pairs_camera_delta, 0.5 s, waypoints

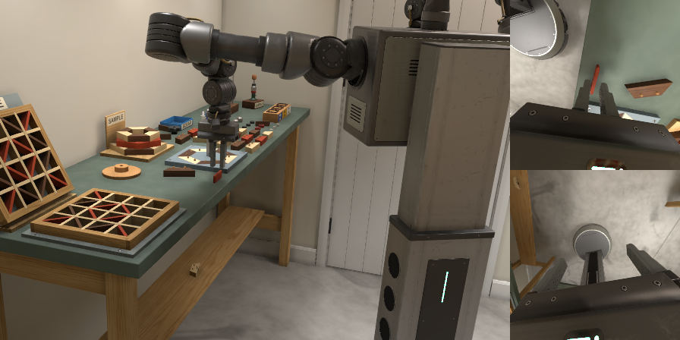R 489 -288 1644, -5 95 30, 98 -1 18, 110. L -109 -21 1532, -5 95 30, -96 -12 24, 18. Base. Camera 505, 5 -95 -30

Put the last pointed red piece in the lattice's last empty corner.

R: position x=+0 y=+0 z=+0 | L: position x=+0 y=+30 z=+13 rotation rx=+0.2 ry=+0.0 rz=+0.1 | base forward=+0 left=+0 turn_left=+0.0
